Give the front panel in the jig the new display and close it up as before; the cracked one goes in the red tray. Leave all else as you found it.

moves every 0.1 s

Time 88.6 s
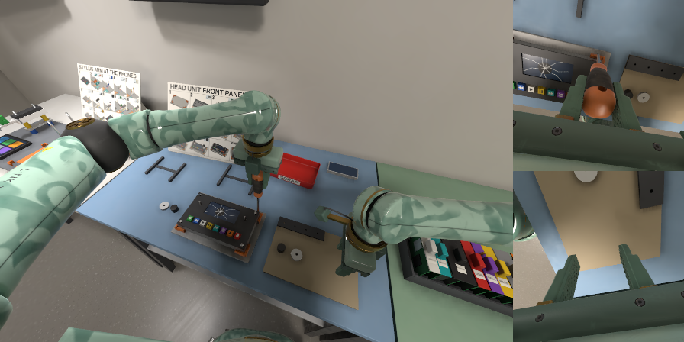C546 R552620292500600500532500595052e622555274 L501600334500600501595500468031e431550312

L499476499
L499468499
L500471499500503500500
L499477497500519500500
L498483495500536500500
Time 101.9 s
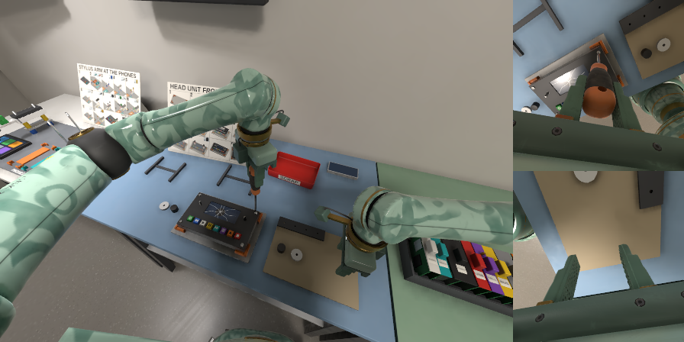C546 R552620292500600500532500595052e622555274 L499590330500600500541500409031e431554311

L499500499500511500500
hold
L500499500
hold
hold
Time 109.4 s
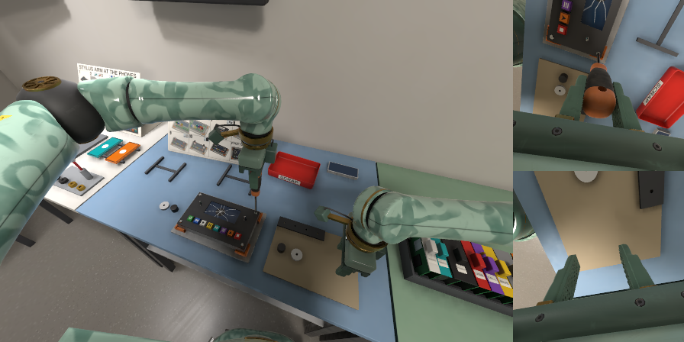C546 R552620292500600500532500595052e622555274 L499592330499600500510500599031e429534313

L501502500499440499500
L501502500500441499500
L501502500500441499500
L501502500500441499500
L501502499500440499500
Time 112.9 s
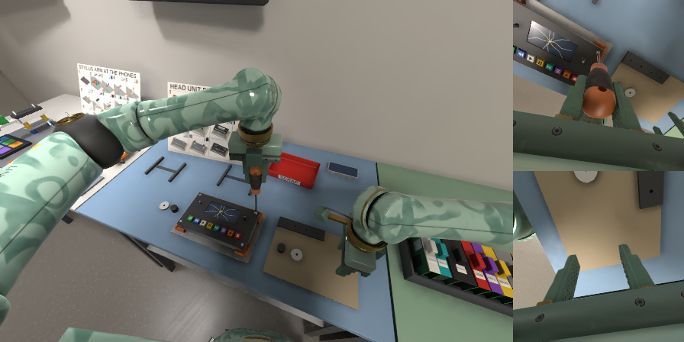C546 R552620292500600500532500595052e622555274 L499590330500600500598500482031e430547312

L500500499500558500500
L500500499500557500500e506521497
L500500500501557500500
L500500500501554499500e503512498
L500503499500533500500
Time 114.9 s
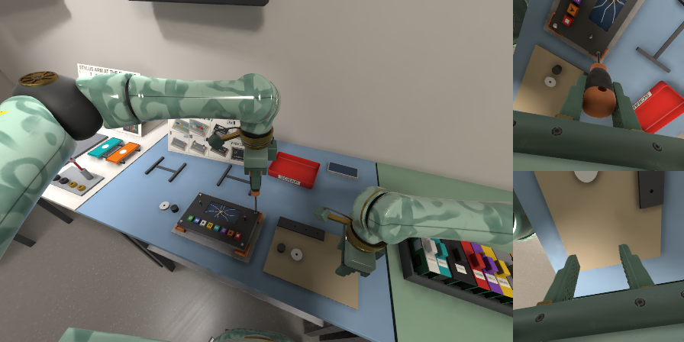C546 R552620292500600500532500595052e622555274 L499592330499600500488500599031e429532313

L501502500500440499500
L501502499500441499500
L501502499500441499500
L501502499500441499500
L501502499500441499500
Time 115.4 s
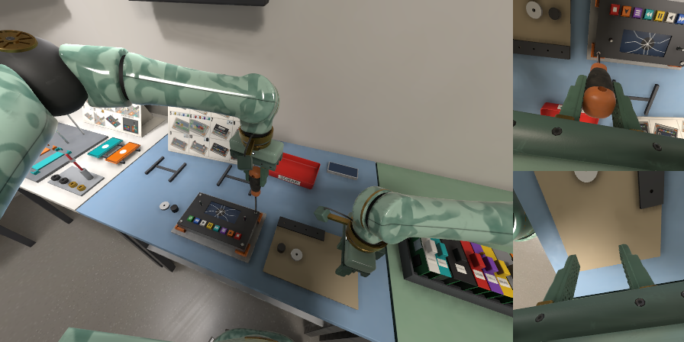C546 R552620292500600500532500595052e622555274 L499592330499600500405499532031e431521311

L501502499500441499500
L501502499500441499500
L501502499500445499500
L500502499500466499500
L500502499500488499500
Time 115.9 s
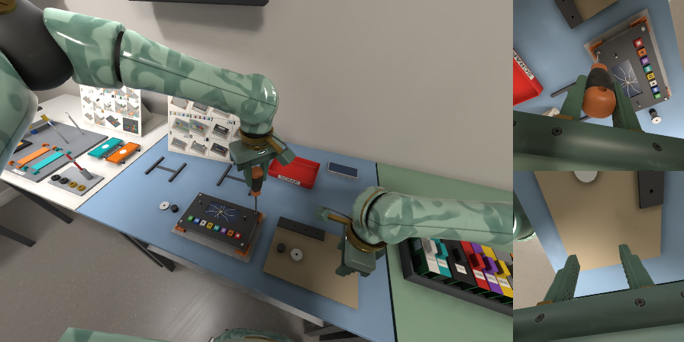C546 R552620292500600500532500595052e622555274 L499592330499600500414499450031e435511309

hold
hold
L500498500500503499500
L499494500500511499500
L499493500500530499500
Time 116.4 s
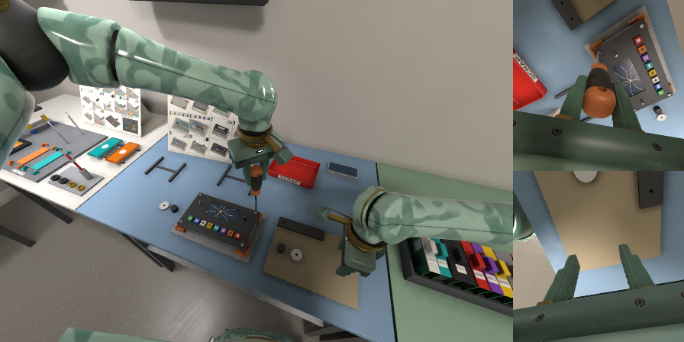C546 R552620292500600500532500595052e622555274 L499590330500600500408500462031e434511308

L500497499500548500500
L500500499500555500500
L500500500500557500500
L500500500501557500500
L500499500501558500500
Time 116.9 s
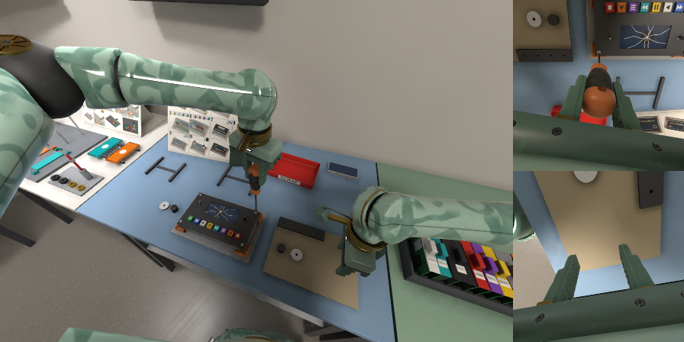C546 R552620292500600500532500595052e622555274 L499590330500600500422500562031e430522311

L500499500500557500500
L501500499500557500500
L501500499501557500500
L500500499501558500500
L500500499501557500500
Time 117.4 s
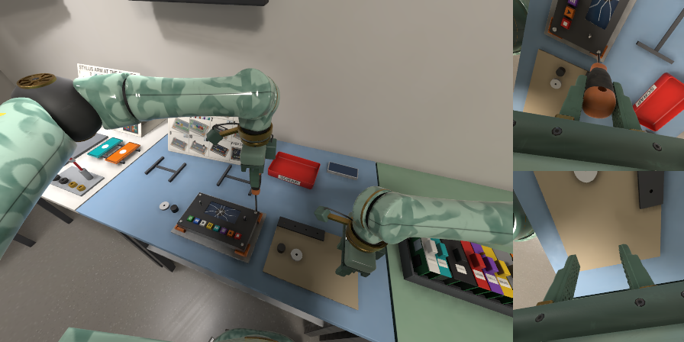C546 R552620292500600500532500595052e622555274 L499590330500600500520500598031e428533312

L500500500501557500500e501522501
L500499500500558500500
L500499499500557500500
L500500499501557500500
L500500499501557500500e503522499
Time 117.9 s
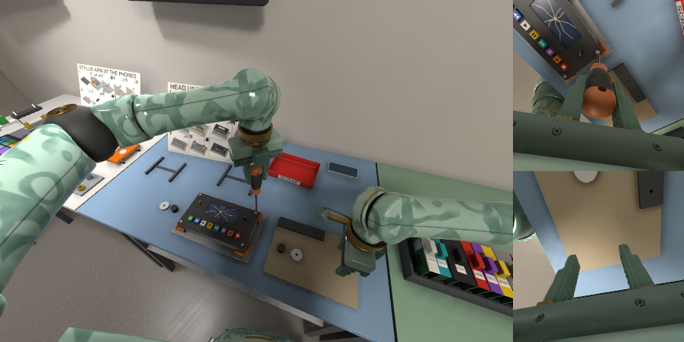C546 R552620292500600500532500595052e622555274 L499590330500600500596500527031e429544313

L500500499500557500500
L500500499500558500500
L500500499501558500500
L500500499501558500500e506521497
L500499500500557500500
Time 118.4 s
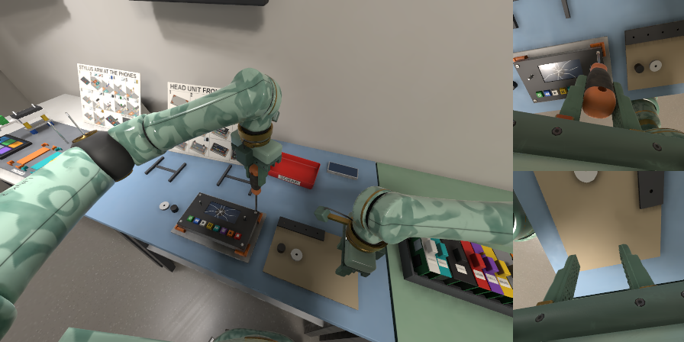C546 R552620292500600500532500595052e622555274 L499590330500600500567500425031e432555311

L500500500500553500500
L500504500500533500500
L500507499500508500500
L500505499500477500500
L500503499500453500500
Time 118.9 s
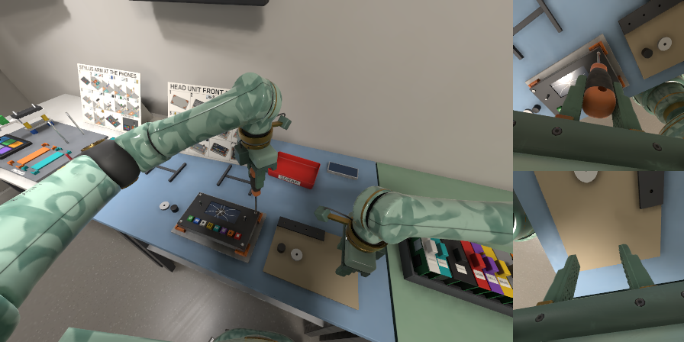C546 R553620292500600500532500595052e622555274 L499592330500600500555500416031e433559311

L500502499500442500500
L501502499500440500500
L501502499499440500500e496484502
L501502500499441499500
L501502500499440499500
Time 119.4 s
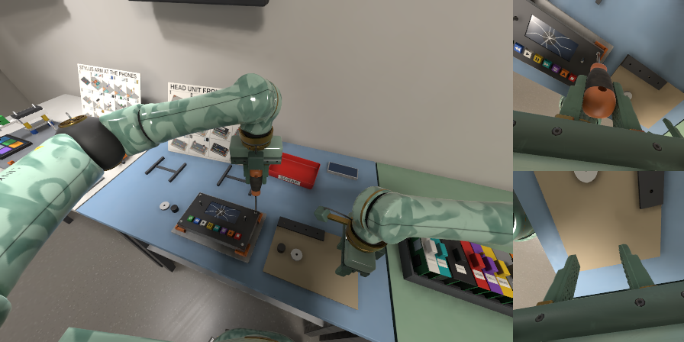C546 R553620292500600500532500595052e622555274 L499592330499600500599501513031e430548312

L501502499500441499500
L501502499500441499500
L501502500499440499500
L501502500499440499500
L501502499500441499500e499486500
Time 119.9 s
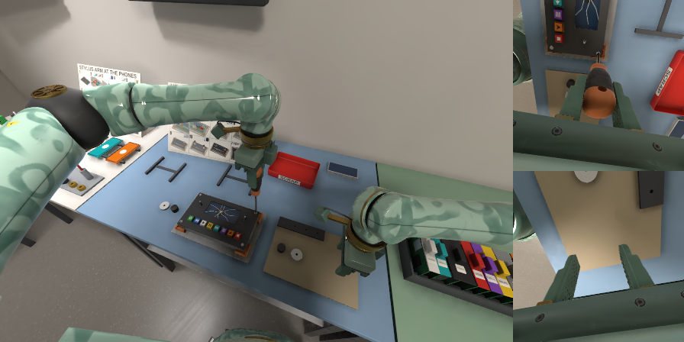C546 R552620292500600500532500595052e622555274 L499592330499600500532500595031e429537313

L501502499500441499500
L501502500500441499500
L501502500500440499500
L501502499500440499500
L501502499500441499500
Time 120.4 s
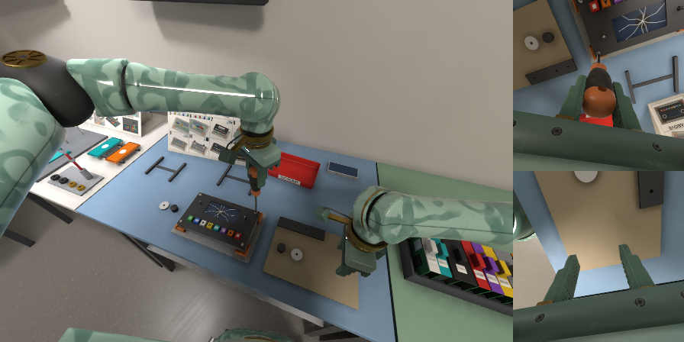C546 R553620292500600500532500595052e622555274 L499591330499600500429499570031e430526312

L501502499500441499500
L500502500500440499500
L500502499500441499500
L500502499500441499500
L501502499500445499500
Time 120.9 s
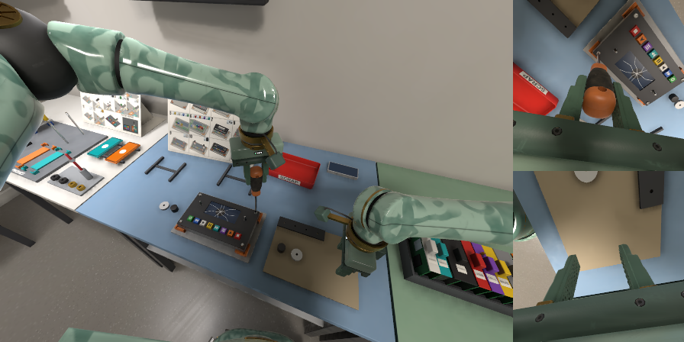C546 R552620292500600500532500595052e622555274 L499591330499600500405499468031e433515310

L501502499500465499500
hold
L500502500
hold
L500501500
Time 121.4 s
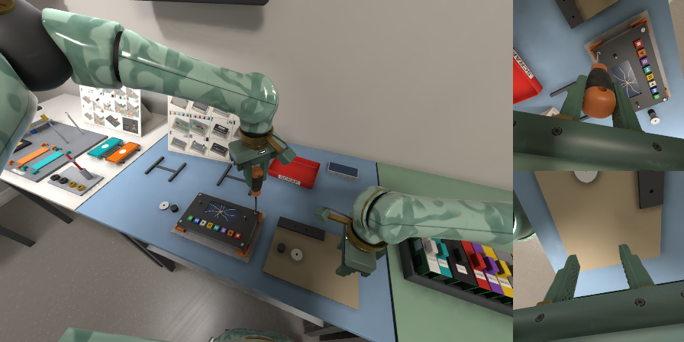C546 R552620292500600500532500595052e622555274 L499591330499600500414499449031e435512309

L500498500500503499500
L499494500500510499500
L499494500500529499500
L500497499500548500500
L500499500500556500500
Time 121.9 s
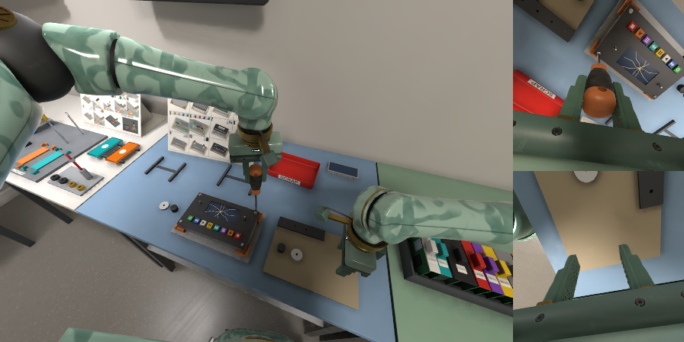C546 R552620292500600500532500595052e622555274 L499590330500600500400500501031e432515309

L500499500500557500500
L500500500500557500500
L500500500501557500500
L501500500501557500500
L501499499500558500500
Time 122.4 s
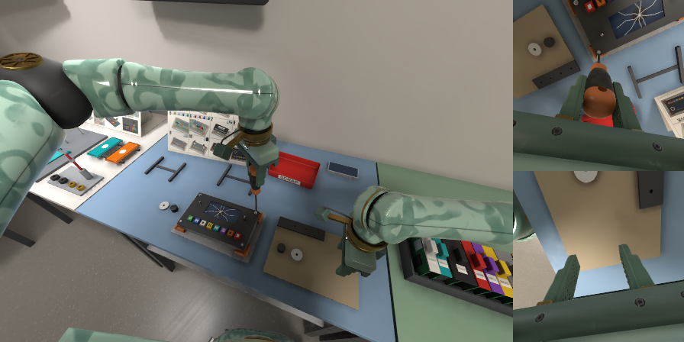C546 R552620292500600500532500595052e622555274 L499590330500600500456500590031e429527312

L500499499500558500500
L500500499501557500500
L500500499501557500500
L500500499500558500500
L500500500500557500500e501522500
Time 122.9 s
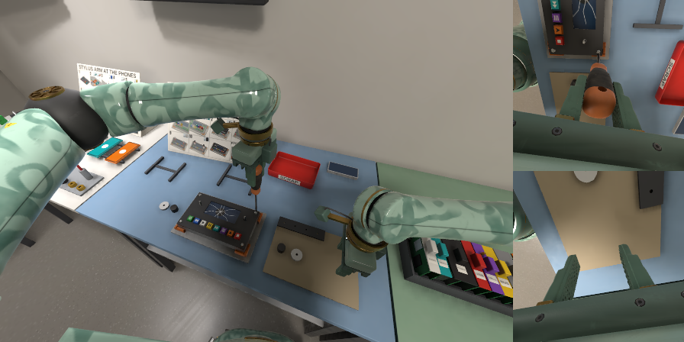C546 R552620292500600500532500595052e622555274 L499590330500600500560500580031e429537313

L500500500500557500500
L500500499501557500500
L500500499501558500500
L500499499500558500500e505520499
L500499499500557500500
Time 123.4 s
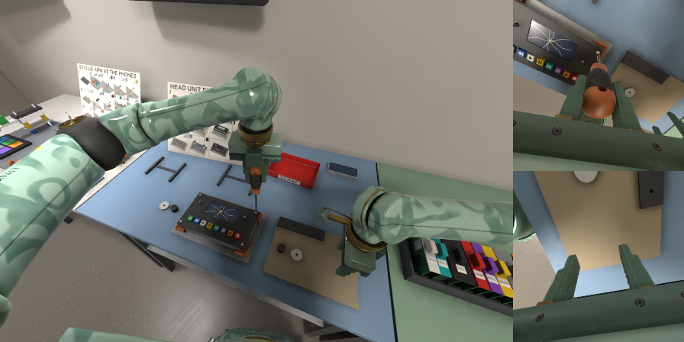C546 R552620292500600500532500595052e622555274 L499590330500600499599500483031e430548312

L500500499500558500500
L500500499501558500500
L500500499500557500500
L500500500500553500500e503510498
L500503500500532500500e500504499
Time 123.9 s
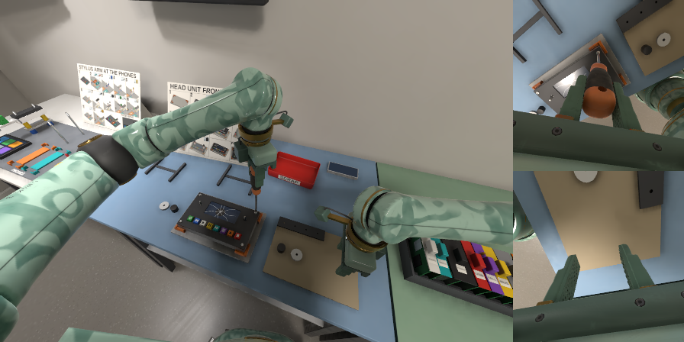C546 R552620292500600500532500595052e622555274 L499590330500600500536500407031e433557311

L500506499500511500500
L499505499e498501499
Le498499500
L500502500
hold
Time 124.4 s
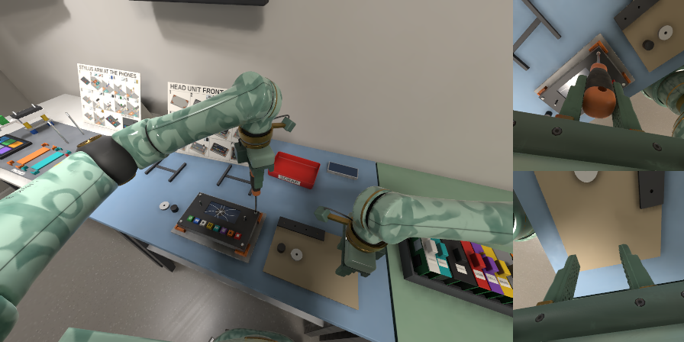C546 R552620292500600500532500595052e622555274 L499591330499600500532500405031e432557311

L500502500500496500500
L500502499500476499500
L500503499500454499500
L501502499500445500500
L501502499500443500500
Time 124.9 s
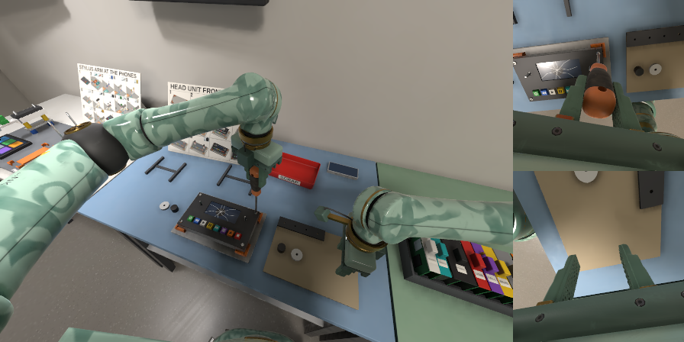C546 R553620292500600500532500595052e622555274 L499592330500600500584501446031e431551312

L501502500499442500500e495485501
L501502500499443499500
L501502499500443499500
L501502499500443499500
L501502499499443499500
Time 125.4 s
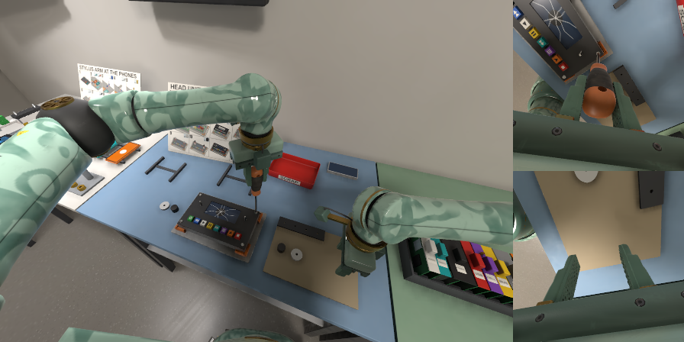C546 R553620292500600500532500595052e622555274 L499592330499600500587500549031e429541313

L501502500499443499500
L501502500499443499500
L501502499500442499500
L501502499500442499500
L501502500500443499500
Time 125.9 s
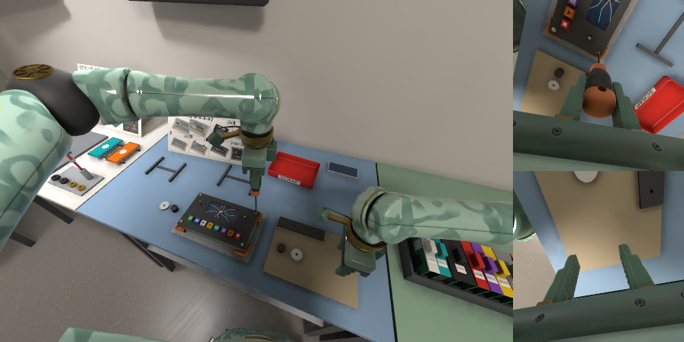C546 R552620292500600500532500595052e622555274 L499592330499600500498500600031e430530312

L501502500500443499500
L501502499500442499500
L501502499500443499500
L501502500500443499500
L501502500500442499500
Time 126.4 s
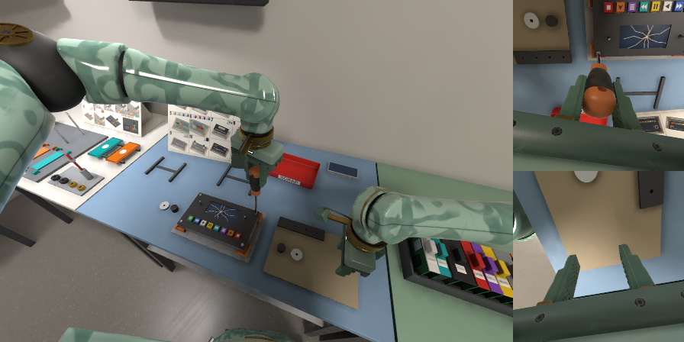C546 R553620292500600500532500595052e622555274 L499592330499600500411499545031e432519311

L501502499500442499500
L500502499500443499500
L500502499500443499500
L501502499500443499500
L501502499500443499500
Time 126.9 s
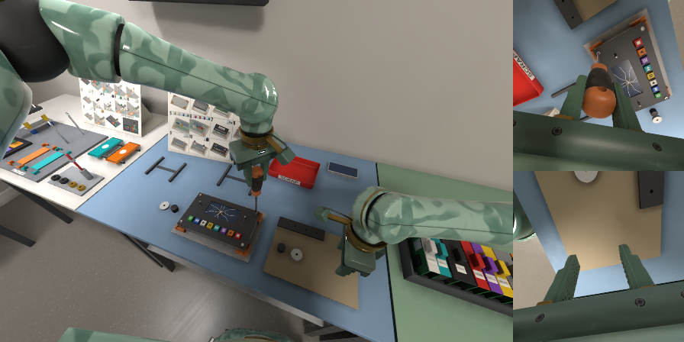C546 R553620292500600500532500595052e622555274 L499592330499600500418499443031e437509308

L501502499500443499500
L500502499500446499500
L500502499500466499500
hold
hold
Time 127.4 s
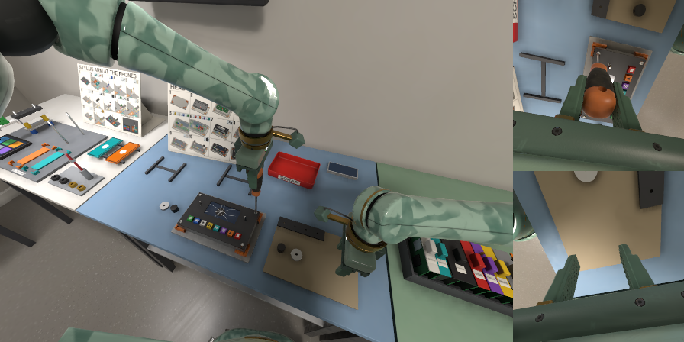C546 R552620292500600500532500595052e622555274 L499591330499600501467500406031e441501304

hold
L501493499499503499500
L501485499499510499500
L500481497500528499500
L498484495501546500500
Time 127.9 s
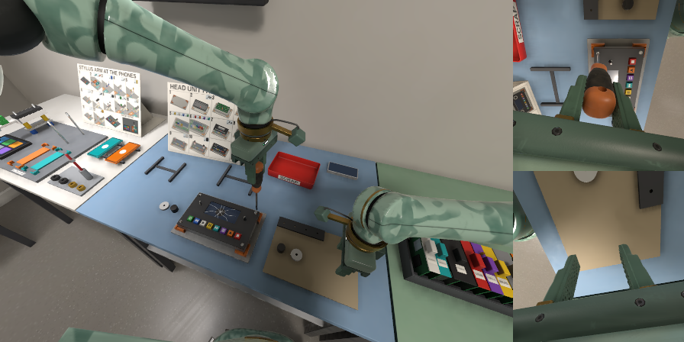C546 R552620292500600500532500595052e622555274 L499585329500600500439501421031e438501304

L497491495500553500500
L497497494500555500500
L497500493500556500500
L497500492500555500500
L497500491500555500500
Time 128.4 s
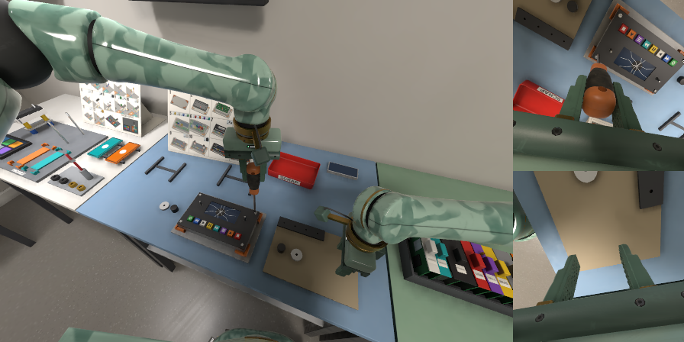C546 R552620292500600500532500595052e622555274 L498584326500600500401500514031e430511307

L496500491501555500500
L497500490501555500500
L497499490500556500500
L496500490500555501500
L496500489500555500500
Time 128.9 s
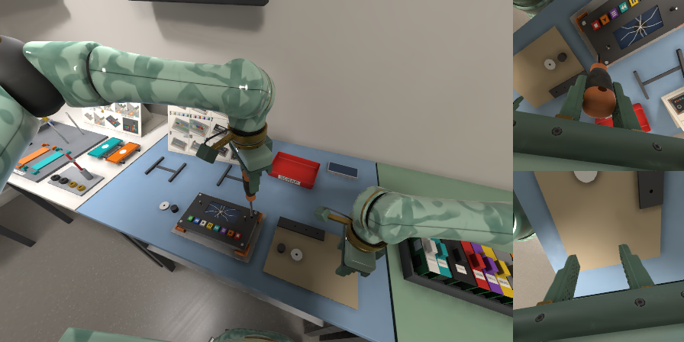C546 R552620292500600500532500595052e622555274 L496584320500600500464500593031e425521310

L496500489500555500500
L496500489501555500500
L496500489501554500500
L496500489500555500500e497523502
L496500489500556500500
